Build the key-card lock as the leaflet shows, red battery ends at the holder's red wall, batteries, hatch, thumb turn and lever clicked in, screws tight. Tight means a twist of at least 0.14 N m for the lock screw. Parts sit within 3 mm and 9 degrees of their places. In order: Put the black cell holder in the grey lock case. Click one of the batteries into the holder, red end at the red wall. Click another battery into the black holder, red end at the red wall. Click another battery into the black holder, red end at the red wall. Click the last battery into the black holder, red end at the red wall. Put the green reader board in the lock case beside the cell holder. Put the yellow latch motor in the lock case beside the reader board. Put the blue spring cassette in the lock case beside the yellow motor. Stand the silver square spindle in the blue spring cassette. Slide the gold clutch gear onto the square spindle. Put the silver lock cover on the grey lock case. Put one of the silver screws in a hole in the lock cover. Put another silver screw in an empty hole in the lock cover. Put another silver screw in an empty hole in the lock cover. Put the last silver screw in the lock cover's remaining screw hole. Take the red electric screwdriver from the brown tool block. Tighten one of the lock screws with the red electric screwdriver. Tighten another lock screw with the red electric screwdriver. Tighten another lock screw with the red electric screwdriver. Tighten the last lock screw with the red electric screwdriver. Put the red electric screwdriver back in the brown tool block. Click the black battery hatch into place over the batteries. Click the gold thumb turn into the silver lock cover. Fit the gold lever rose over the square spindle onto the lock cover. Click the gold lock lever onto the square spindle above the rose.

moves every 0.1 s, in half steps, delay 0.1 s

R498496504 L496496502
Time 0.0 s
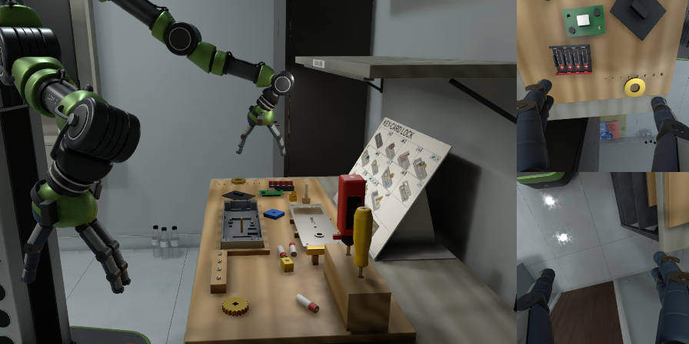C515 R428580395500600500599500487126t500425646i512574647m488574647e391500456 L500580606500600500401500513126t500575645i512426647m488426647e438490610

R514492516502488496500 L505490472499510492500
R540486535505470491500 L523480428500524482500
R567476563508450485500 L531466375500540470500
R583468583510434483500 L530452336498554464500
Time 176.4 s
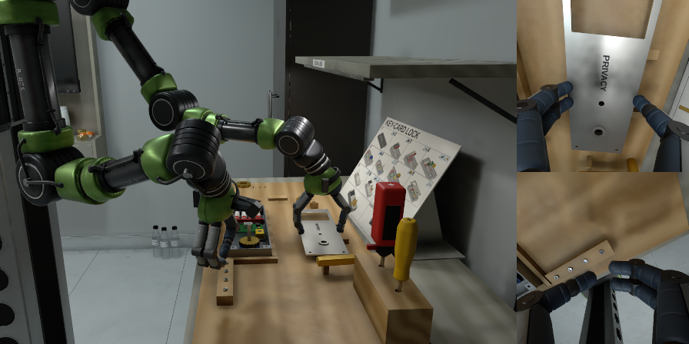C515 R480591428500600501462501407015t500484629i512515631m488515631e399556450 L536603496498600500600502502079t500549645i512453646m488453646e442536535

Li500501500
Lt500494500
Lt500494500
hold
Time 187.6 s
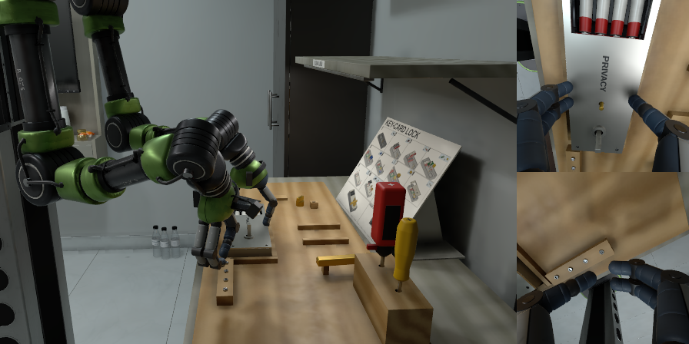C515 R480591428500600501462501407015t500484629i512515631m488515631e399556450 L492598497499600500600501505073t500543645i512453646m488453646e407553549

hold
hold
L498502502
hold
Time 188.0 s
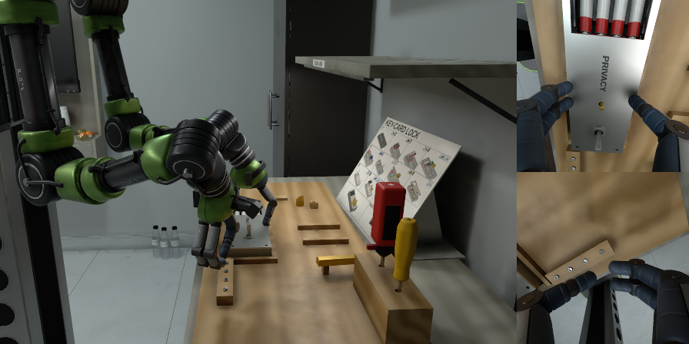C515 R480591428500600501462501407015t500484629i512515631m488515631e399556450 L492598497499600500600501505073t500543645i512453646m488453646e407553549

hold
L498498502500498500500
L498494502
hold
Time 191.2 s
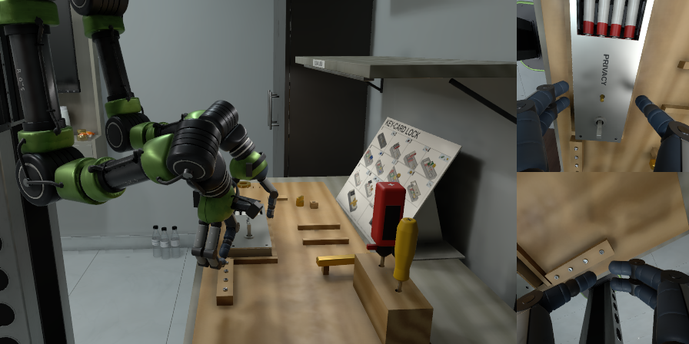C515 R480591428500600501462501408015t500484629i512515631m488515631e399556450 L492593497499600500600501505088t500553645i512448647m488448647e408553548

R498516502 L498496617500470500500t500488500i500512500m500512500
R500518504494500501500 L499494637500464498500t500488500i500512500m500512500
R500518504 L498494649500460498500t500488500i500512500m500512500
R500518502494500501500 L499494653502460498500t500488500i500512500m500512500
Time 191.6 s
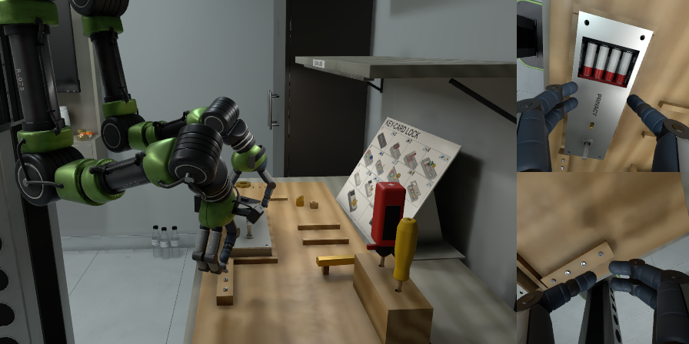C515 R480594428499600498462498407015t500484629i512515631m488515631e398556450 L492593516499600499598501522062t500540645i512460647m488460647e403555554

R498520500496500502500 L499494653502460500500t500488500i500512500m500512500
R498520502496500503500 L499494653502460500500t500488500i500512500m500512500
R498520502496500502500 L500494651502460498500t500489500i500512500m500512500
R500518502494500501500 L497496653502460498500t500494499i500504499m500504499
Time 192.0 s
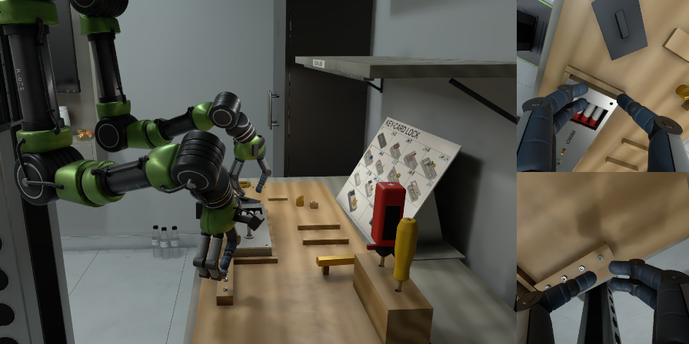C515 R480597428498600495462495408015t500484629i512515631m488515631e398556451 L492592543499600499590501545034t500525646i512474647m488474647e397555559

R500518500 L499494653502460498500t500498500i500502500m500502500
R498516502496500502500 L497494653502460500500t500495499i500504499m500504499
R498516502496500502500 L500494647502462500500t500487495i500511497m500511497
R498514502496500502500 L499494639504464500500t500498500i500501500m500501500
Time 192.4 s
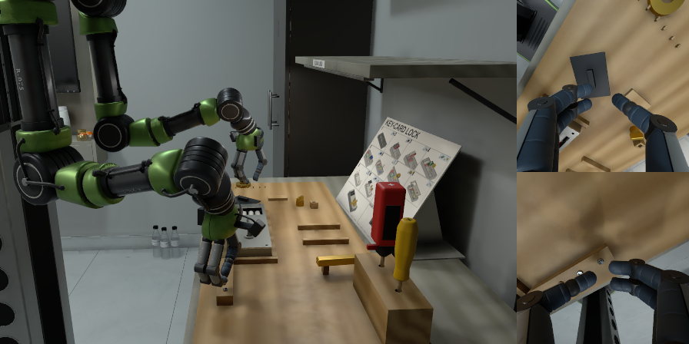C515 R480601428497600492462492408015t500484629i512515631m488515631e397556451 L492591569500600499576501565023t500519645i512479646m488480646e394556561

R500514500496498502500 L499496621504468498500t500492498i500506499m500506499
R500514500 L500496599502474498500t500507503i500497502m500497502
R498510500498500502500 L500496563502482498500i500498501m500498501
R498504500
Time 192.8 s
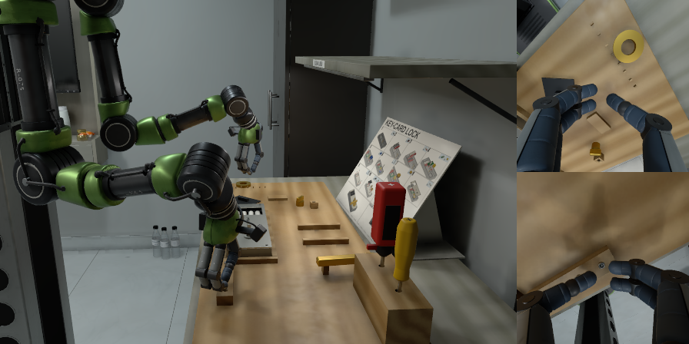C515 R481603428496599490463490408015t500484629i512515631m488515631e397556451 L492590589500600500563500577014t500515644i512484646m488484646e397555562

L497498508
hold
hold
hold
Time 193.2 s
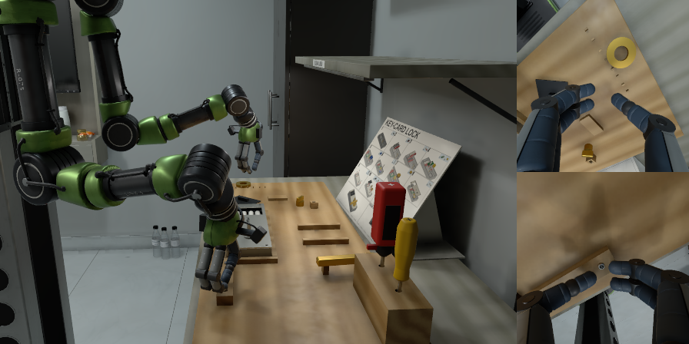C515 R481604428496599490463489408015t500484629i512515631m488515631e397556451 L492590591500600501561499579021t500520645i512481646m488481646e398555563

hold
L500498500
hold
hold
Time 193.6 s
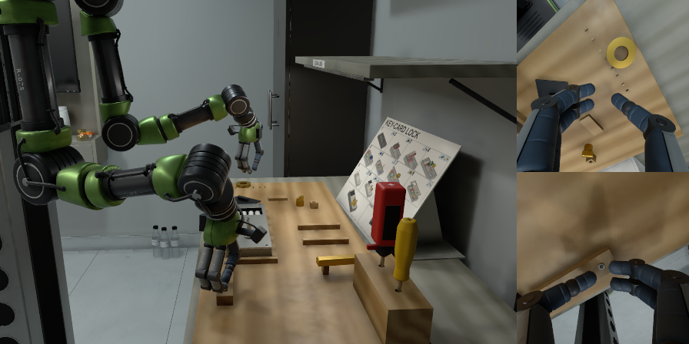C515 R481604428496599490463489408015t500484629i512515631m488515631e397556451 L492590591500600501561499579021t500520645i512481646m488481646e398555563

hold
R500502498
R500504498500500498500
R500506498
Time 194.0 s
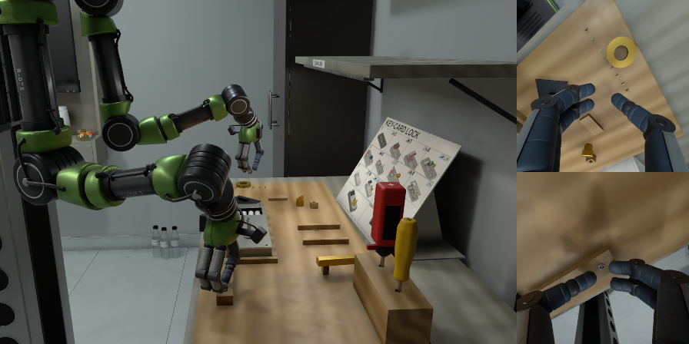C515 R481604428496599490463489408015t500484629i512515631m488515631e397556451 L492590591500600501561499579021t500520645i512481646m488481646e398555563

R500506500
R498506500
hold
hold
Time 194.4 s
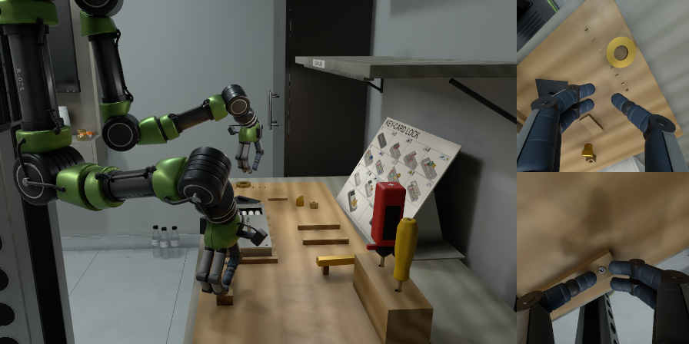C515 R481605428497599490462490408014t500484629i512515631m488515631e397556451 L492590591500600501561499579021t500520645i512481646m488481646e398555563

R498500500t500504500i500496500m500496500
Rt500505500i500495500m500495500
Ri500495500m500495500
Rt500505501i500495500m500495500
